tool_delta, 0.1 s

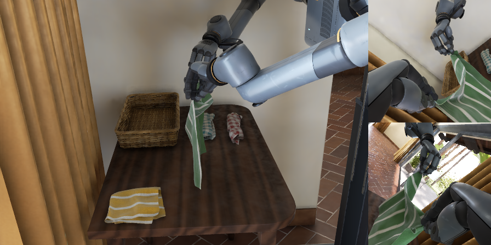R 39 349 1167, -32 89 -33, -28 -42 -86, 0, tips 14 41 121, 23 47 124, 6 47 124, -13 48 121. L 25 330 934, -34 87 35, 28 45 -85, 0, tips 14 -45 124, 24 -51 125, 6 -50 126, -13 -47 121. Base. Camera 648, -2 40 92, 100 4 0

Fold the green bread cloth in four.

R490505477496499495500t506522490i499484492m500492495r500500500 L512505489501500501500t507469484i498520491m500512494r500500500 B500500500
